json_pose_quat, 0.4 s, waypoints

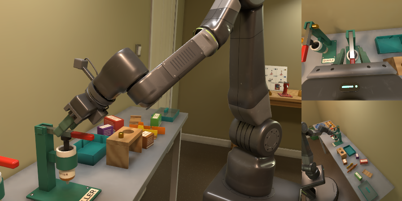R 437 424 196, 68 19 -71, 27 -96 0, 44. Base. Camera -50 791 410, 53 -82 -23, -83 -55 4
{"arm": {"position": [0.437, 0.424, 0.196], "rotation": [0.053, -0.915, -0.126, -0.379], "gripper": 0.044}, "base": [0.000, 0.000, 0.000]}

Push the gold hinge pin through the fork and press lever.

{"arm": {"position": [0.396, 0.383, 0.230], "rotation": [0.043, -0.921, -0.107, -0.373]}}
